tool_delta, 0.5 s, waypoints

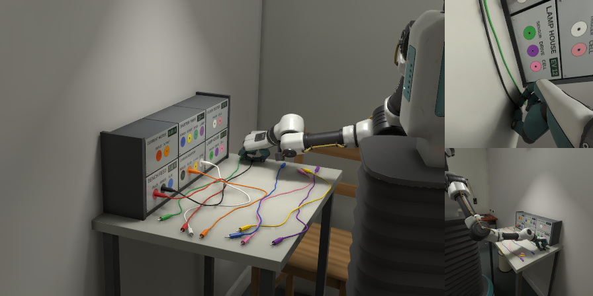R 118 618 1830, -3 80 60, -98 -14 14, 0, tips 18 35 106, 19 57 108, 6 43 67, -9 40 60, -21 41 54. Base. Camera 621, 1 30 95, 100 -2 0

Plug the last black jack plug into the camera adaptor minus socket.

R502494500500500500499t500499500i500499500m500500499r500500499l500500499 B500500500
